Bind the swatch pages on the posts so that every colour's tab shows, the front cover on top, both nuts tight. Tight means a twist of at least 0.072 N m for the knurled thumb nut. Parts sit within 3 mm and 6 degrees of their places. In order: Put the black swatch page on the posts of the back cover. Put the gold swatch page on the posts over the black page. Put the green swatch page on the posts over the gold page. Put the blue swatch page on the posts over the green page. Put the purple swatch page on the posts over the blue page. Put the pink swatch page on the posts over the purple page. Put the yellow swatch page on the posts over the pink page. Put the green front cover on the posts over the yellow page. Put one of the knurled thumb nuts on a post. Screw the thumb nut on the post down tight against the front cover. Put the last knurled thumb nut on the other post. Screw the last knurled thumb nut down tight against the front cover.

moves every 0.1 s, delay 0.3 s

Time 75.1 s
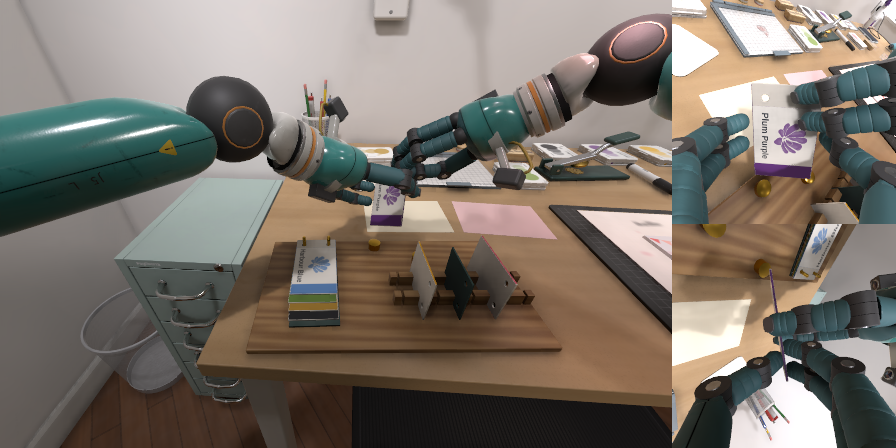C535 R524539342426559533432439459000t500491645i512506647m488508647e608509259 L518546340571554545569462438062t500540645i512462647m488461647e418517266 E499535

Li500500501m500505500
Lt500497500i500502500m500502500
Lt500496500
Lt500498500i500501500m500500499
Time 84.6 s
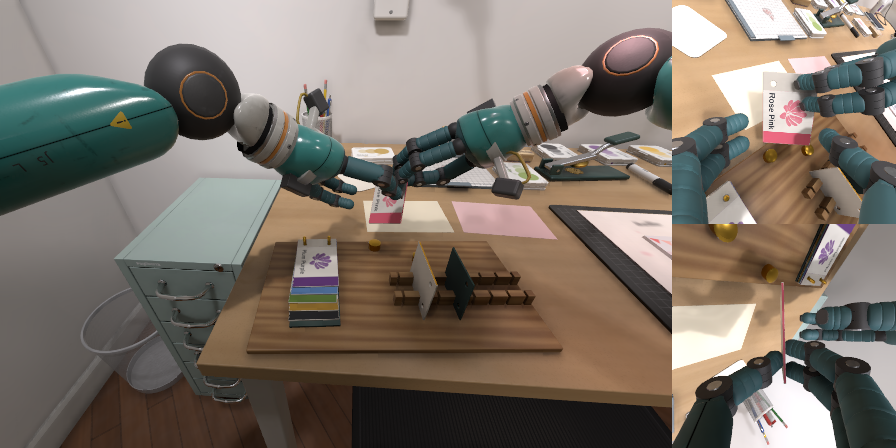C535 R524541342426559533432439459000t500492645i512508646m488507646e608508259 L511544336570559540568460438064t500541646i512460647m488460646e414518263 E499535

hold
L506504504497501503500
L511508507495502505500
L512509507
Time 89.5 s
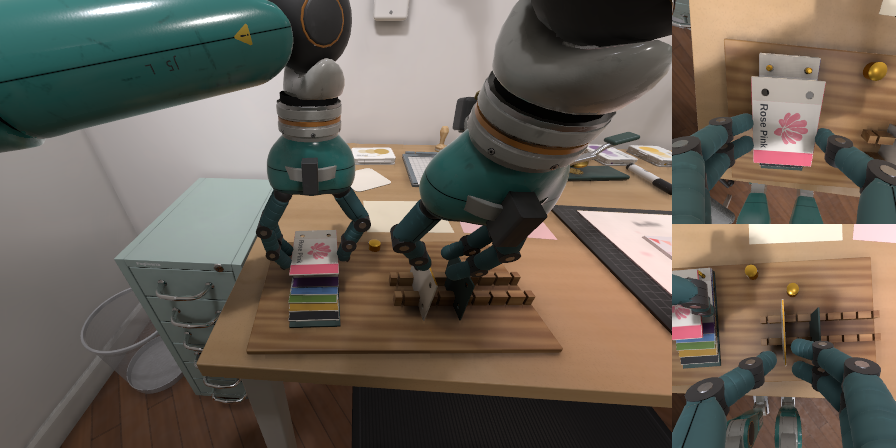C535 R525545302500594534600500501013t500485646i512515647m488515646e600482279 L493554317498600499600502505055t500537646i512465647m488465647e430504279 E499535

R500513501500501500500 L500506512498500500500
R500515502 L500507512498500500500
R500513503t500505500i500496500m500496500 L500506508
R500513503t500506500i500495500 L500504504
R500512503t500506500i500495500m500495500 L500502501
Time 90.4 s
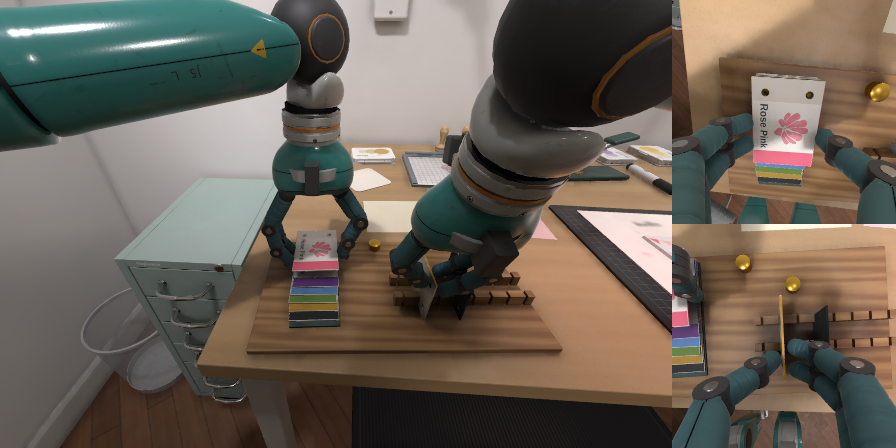C535 R526554303500594534600500501004t500490646i512511647m488511646e600487278 L493558322498600496600502505055t500537646i512465647m488465647e433503280 E499535

Rt500506497i500497498m500498499
Rt500507497
hold
hold
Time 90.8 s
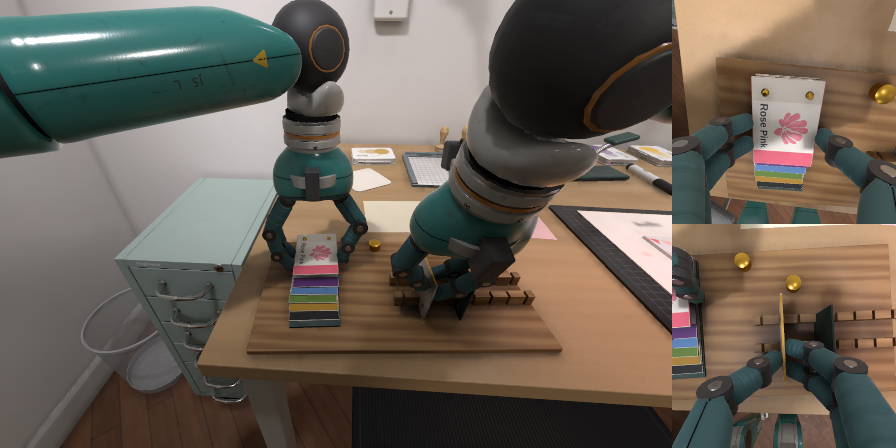C535 R526554303500594534600500501000t500491646i512508647m488507647e600487278 L493559322498600496600502505055t500537646i512465647m488465647e433504279 E499535

Rm500498499
hold
R501498500
R501488500500501501500
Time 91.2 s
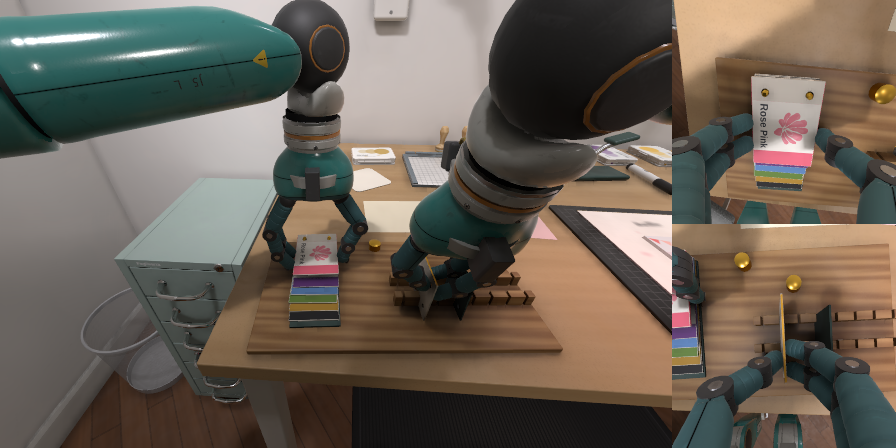C535 R525554303500594534600500501000t500492646i512508646m488507647e600487278 L493559321498600496600502505055t500537646i512465647m488465647e433504279 E499535

R500478501499505504500 L500500499499500501500
R500477504497518513500 L500501499
R501481508495530522500e520499487 L500503500
R502486511494537526500e523503483 L500504500
R501490514493539526500 L500504500t500496500i500502500
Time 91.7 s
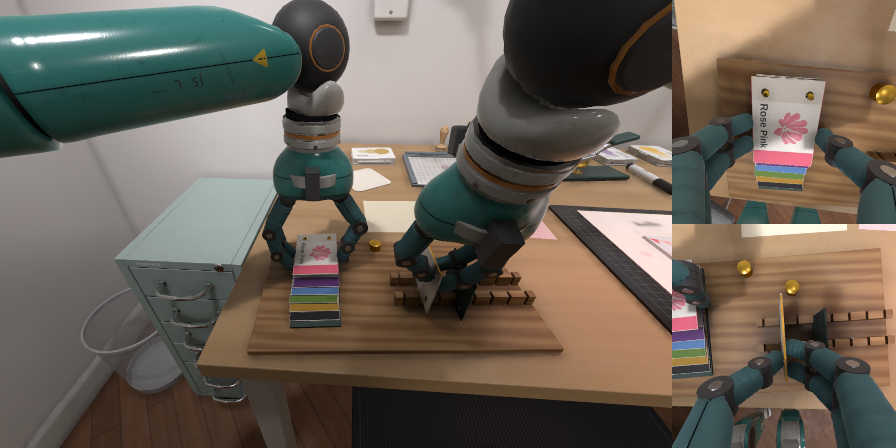C535 R525548304497594533600505494000t500492646i512508646m488508647e603485277 L493559321498600496600502505055t500537646i512465647m488465647e434503279 E499535

R501493516491539526500 Lt500499500i500501500m500501500
R501495517489539526500 Lt500501500i500499500m500499500
R501497517488538526500 Lt500502500i500498500m500498500
R500498517486537526500 L500497500501501499500t500503500i500496500m500496500
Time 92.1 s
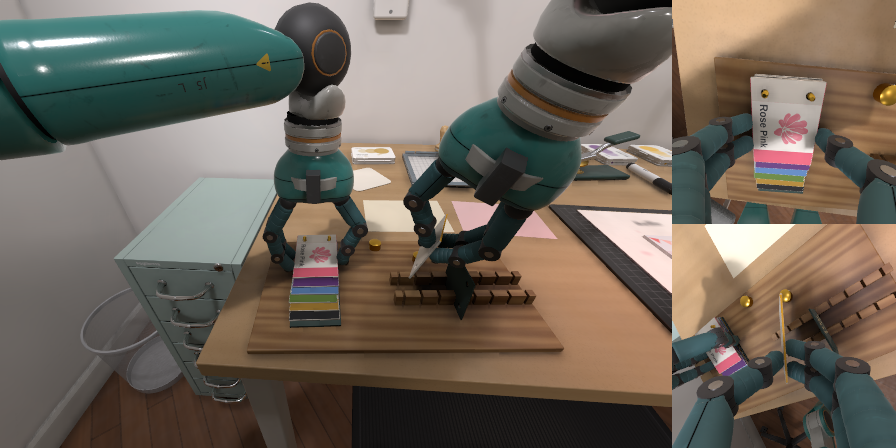C534 R522545308481593531579533448000t500492646i512508646m488508647e606488271 L489563321498600496600503505055t500537646i512465647m488465647e430506280 E499535

R500499517484537526500 L500488500502502498500t500504500i500496500m500496500e495500499
R500500517483536526500 L501479500504503495500i500496500
R500502516481535526500 L508479501512509487500
R500503516479534526500e500518487 L515483502520515479500
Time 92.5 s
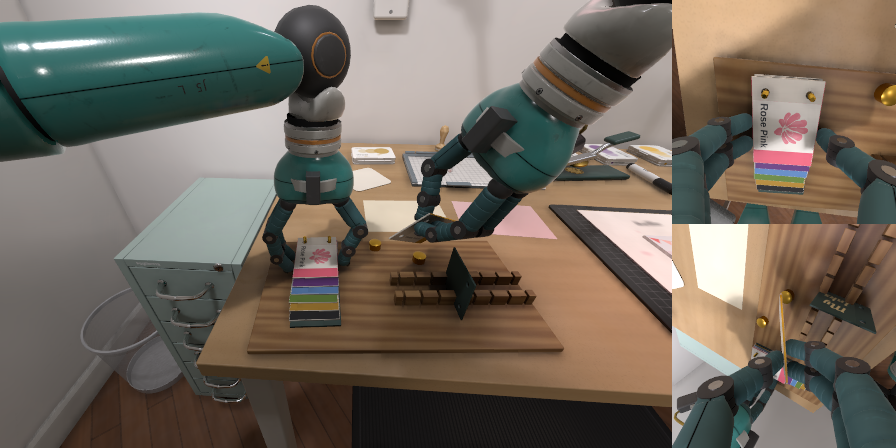C534 R522543315462588530521539411000t500492646i512508646m488508647e611495263 L489562321498600496600502504059t500539646i512463647m488463647e430506279 E499535

R499502516477533526500 L520486503524519474500
R499501516476532526500 L523488505525520474500
R499502515475531526500t500504498m500496498 L524489506527519474500
R499502514475528525500 L523489505527518475500
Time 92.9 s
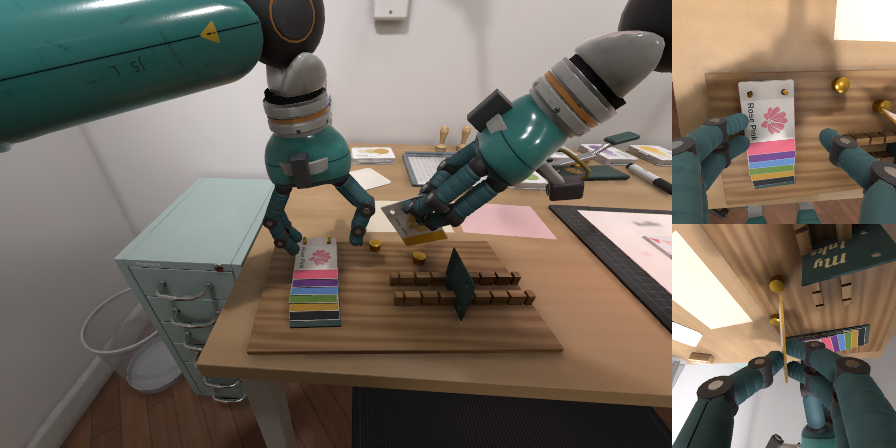C535 R525541323445578530461508408000t500492646i512508646m488508647e615501257 L497552322517598513598484490065t500542646i512460647m488460647e423506276 E499535

R499501512479522521500 L518491504523514479500
R499499509485516516500 L513492504517510484500
R500500505492509509500 L507496502510505491500
hold
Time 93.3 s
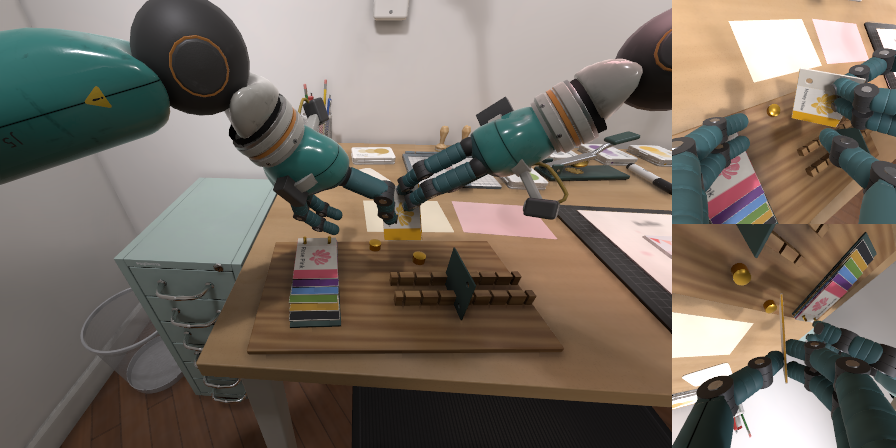C535 R524541329431565531432456441000t500492646i512508646m488508646e612510253 L508546325557574536579462452065t500542646i512460647m488460647e411515265 E499535

hold
hold
hold
hold
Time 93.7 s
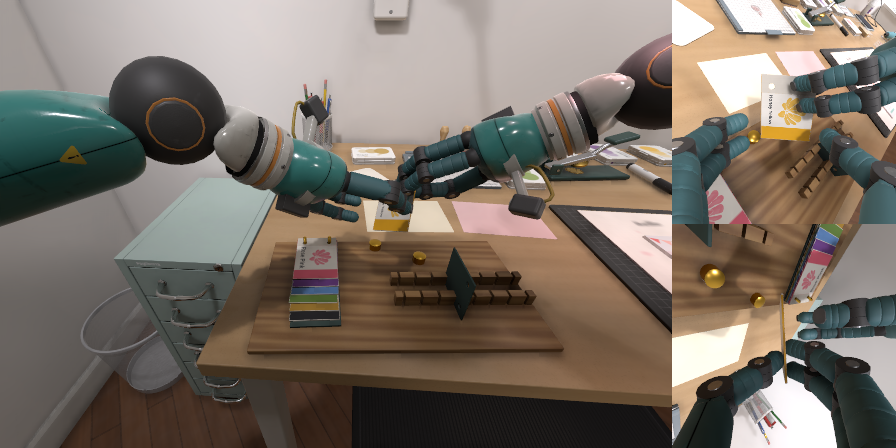C535 R524541332426559533433438459000t500492645i512508646m488507646e611513251 L511544326571558541568460438065t500542646i512460647m488460647e408518260 E499535

L501501500500501500500
hold
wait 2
L506503503
L512506506500501501500
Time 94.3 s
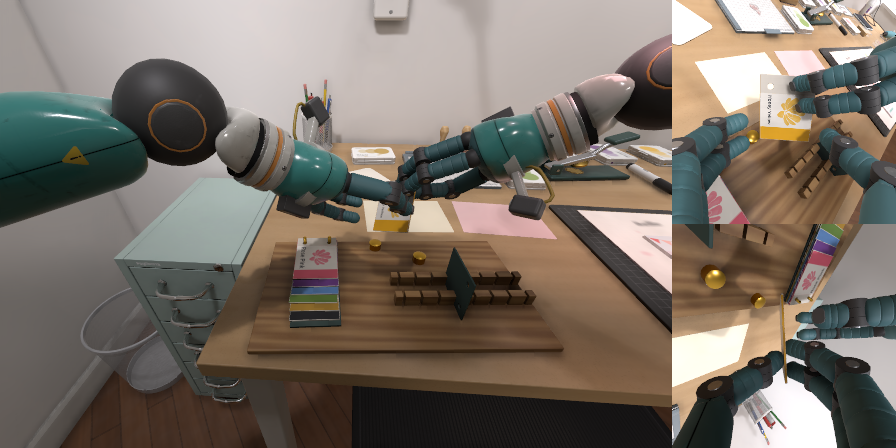C535 R524541332426559533433439459000t500492645i512508646m488507646e611513251 L512544326571558540568460438065t500542646i512460647m488460647e408518260 E499535

R500500500499500500500 L513507507
L510507505
L506506503
L504503502t500496500i500504500m500504500
Lt500495500i500505500m500505500
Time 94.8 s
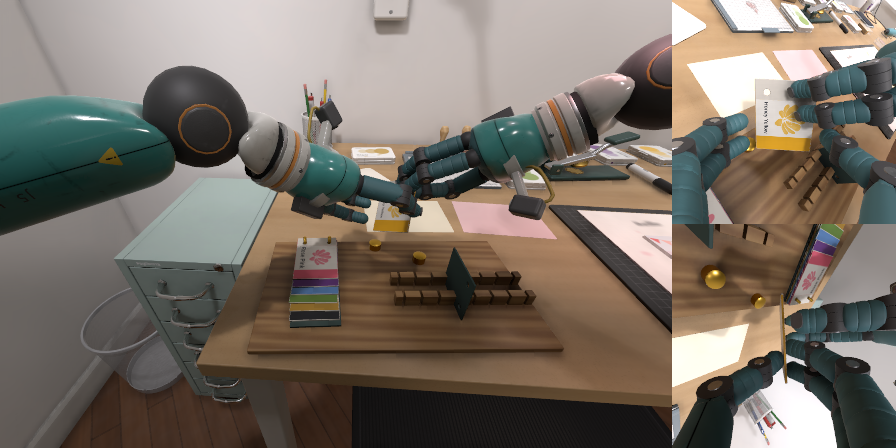C535 R524541332426559533433439459000t500492645i512508646m488507646e611513251 L516546328571558540567461437065t500542646i512460647m488460647e412518263 E499535

L501501501t500495500
Lt500495500i500505500m500505500
Lt500499500i500505500m500505500
Li500505500m500501500
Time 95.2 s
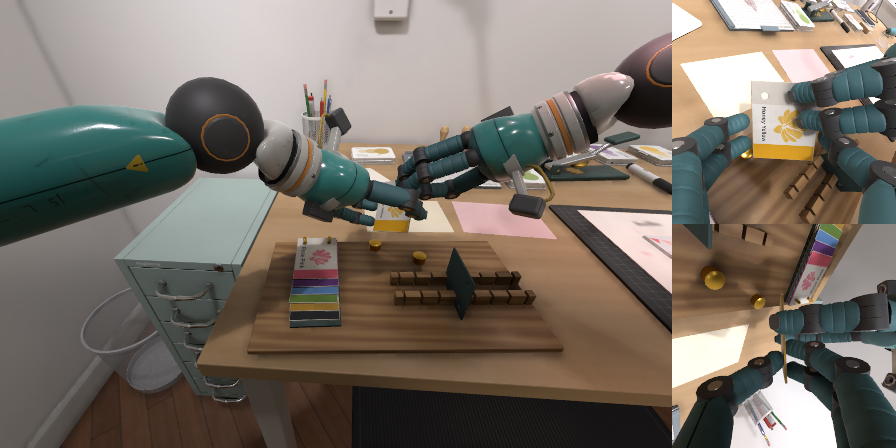C535 R524541332426559533433439459000t500492645i512508646m488507646e611513252 L518548329571558540567461437058t500538646i512463647m488463647e415518263 E499535

Lt500496499i500502499m500502499
Lt500494499i500502499m500503499
hold
Rt500502499i500498499m500499499 Li500503500
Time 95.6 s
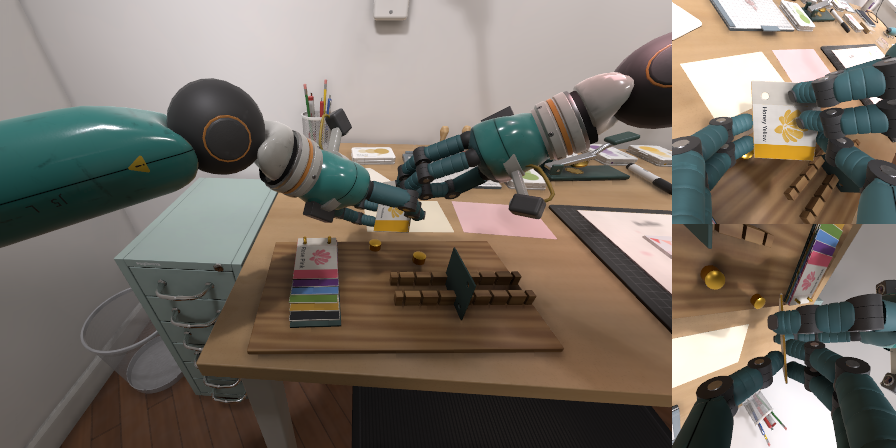C535 R524541332426559533433439459000t500492645i512508646m488508646e611513251 L518548329571559540567461437056t500538646i512465647m488465647e415518263 E499535

Rt500500499i500499500m500500501
Rt500498500i500502500m500502500
Rt500497500i500503500m500503500
Rt500496500i500504500m500504500
Rt500495500i500504500m500504500
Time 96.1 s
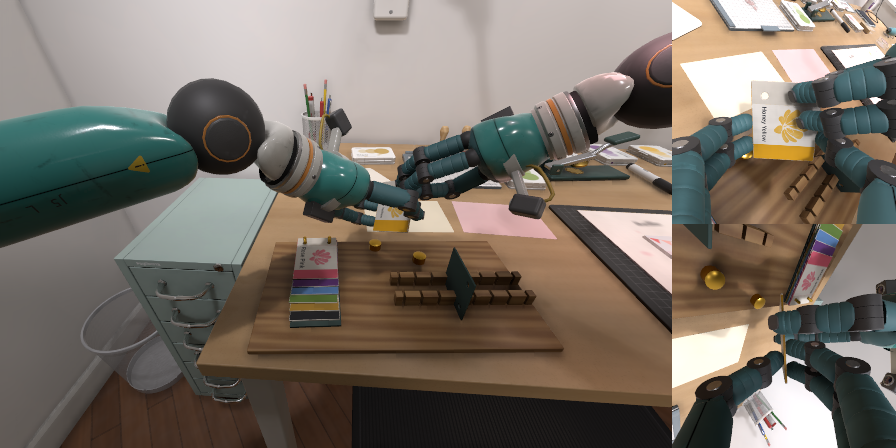C535 R524541332426559533433438459000t500491645i512508647m488508647e611513252 L518548329571558540567461437055t500537645i512465647m488465647e415518263 E499535

Rm500503500
Ri500502500m500502500
hold
Rm500501500
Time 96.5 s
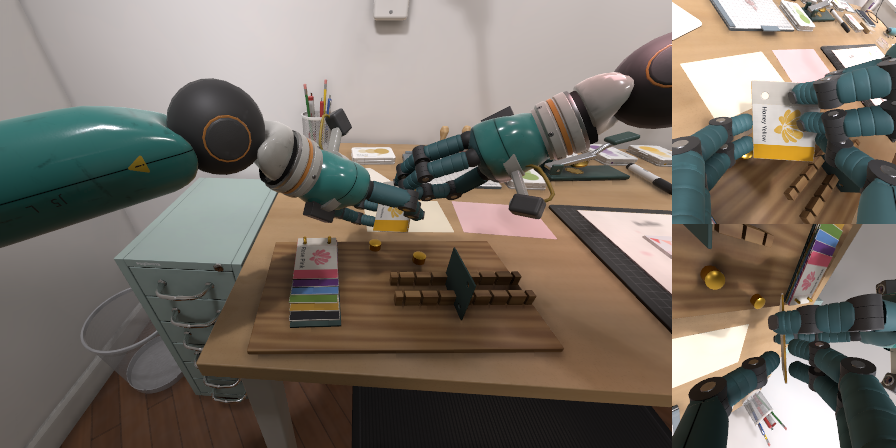C535 R524541332426559533433438459008t500487645i512512647m488512646e611513252 L518548329571558540567461437055t500537645i512465647m488465647e415518263 E499535

R505496497
R514489493
R518485491504493495500 L496501498496498503500
R517487491512482487500 L490502494491494509500
R511491491518473480500t500499500i500501500m500501500 L484502492486491514500
R507496488521468477500 L481503491483489516500
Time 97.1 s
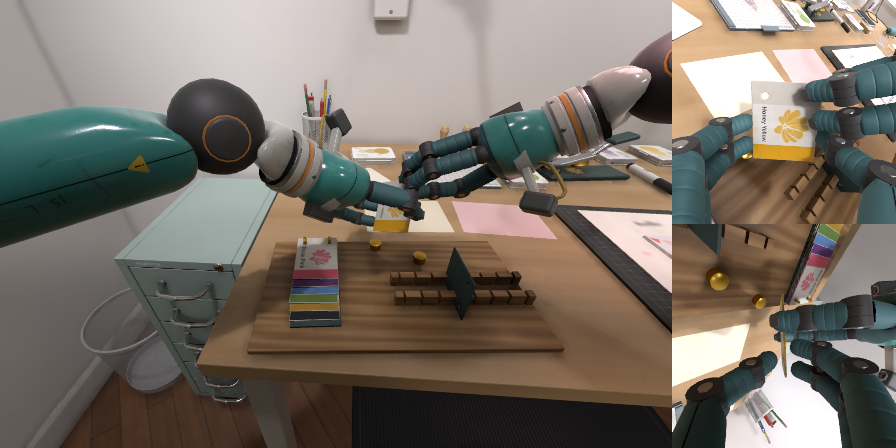C535 R527539330426559533432438459011t500485645i512514647m488514646e613511250 L518548329571558540567461437055t500537645i512465647m488465647e415518263 E499535

R505498486523466476500 L480502491483488516500
R504500483523464476500 L480501490483488517500
R503501482523463477500 L479501489483487518500e514488514
R502503481522463478500 L478502489484487518500
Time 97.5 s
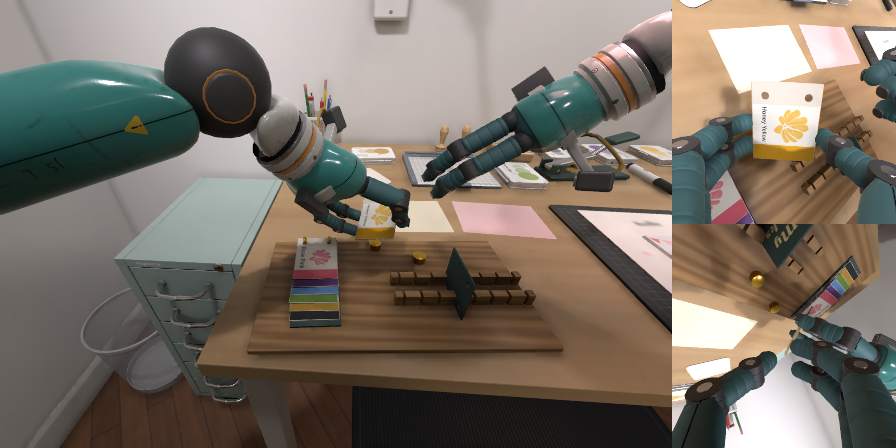C535 R532535326434571523441470425012t500485645i512514647m488514646e618502253 L511549326554577535581464454055t500537645i512465647m488465647e416515267 E499535

R501504480520462478500 L479503489485487518500
R501505479519461478500 L481504491486488517500
R501505480518461478500 L484507494487489516500
R500505480517461478500 L489510496488490515500
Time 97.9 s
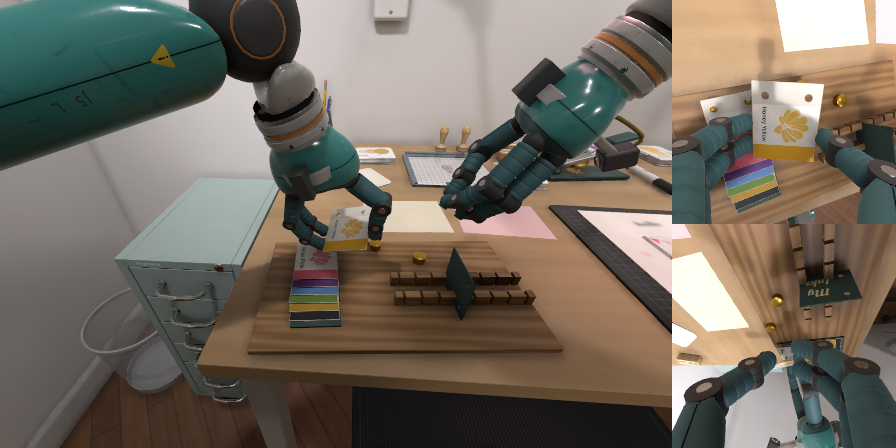C535 R534536318450584519488515402013t500484645i512515647m488515646e619495257 L501551321527594521595477479055t500537645i512465647m488465647e421510273 E499535

R500506482515460477500 L494508498491492511500
R500508483514459476500 L498504500495496506500
R499509485512460476500
R499510487512460476500
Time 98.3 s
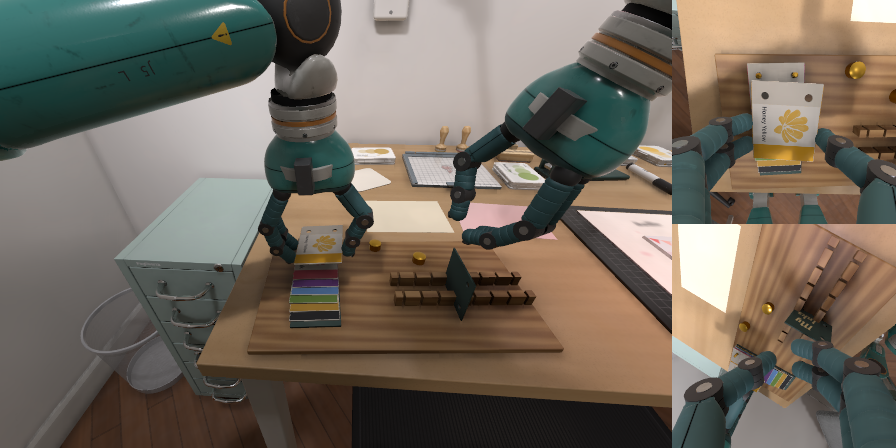C535 R535539308472594521558534426013t500484645i512515647m488515646e618489262 L493554317499600503600501500055t500537645i512465647m488465647e430505278 E499535

R500510492511465478500
R499509496509473482500
R499506498506482488500
hold
